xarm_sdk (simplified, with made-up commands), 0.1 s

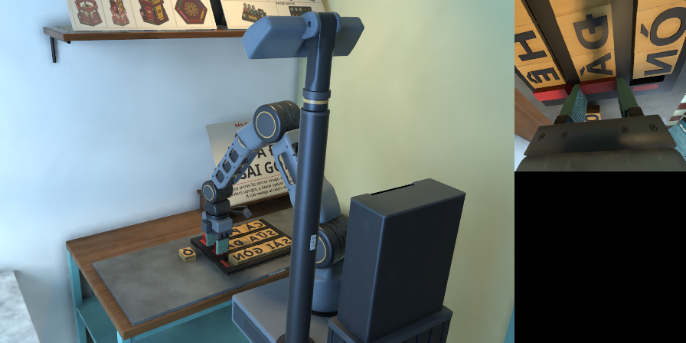R 448 101 52, 0 0 -100, -100 -7 0, 49. Base. Camera -711 695 790, 79 -50 -35, -52 -85 4
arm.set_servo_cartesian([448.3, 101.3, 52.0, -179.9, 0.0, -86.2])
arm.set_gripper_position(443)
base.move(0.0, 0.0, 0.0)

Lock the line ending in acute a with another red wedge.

arm.set_servo_cartesian([448.3, 101.3, 51.9, -179.9, 0.0, -86.1])
arm.set_gripper_position(543)
